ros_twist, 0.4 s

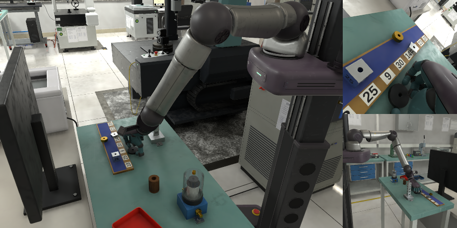R 572 28 848, 0 0 -100, 61 -79 0, 29, tips 16 16 108, 16 77 109, 6 44 74, -10 41 66, -21 39 59. Base. Camera 455 854 1455, -3 -88 -47, -100 3 1

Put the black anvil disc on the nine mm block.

twist: {linear: {x: -0.002, y: 0.001, z: -0.006}, angular: {x: 0.00, y: 0.00, z: 0.00}}
gripper: {position: 0.008}
thumb: {thumb_x: -0.003, thumb_y: -0.003, thumb_z: -0.001}
index: {index_x: 0.000, index_y: -0.002, index_z: -0.001}
middle: {middle_x: 0.000, middle_y: 0.000, middle_z: -0.003}
ring: {ring_x: 0.000, ring_y: 0.000, ring_z: 0.000}
little: {little_x: -0.002, little_y: 0.000, little_z: -0.002}
cmd_vel: {linear: {x: 0.000, y: 0.000}, angular: {z: 0.000}}
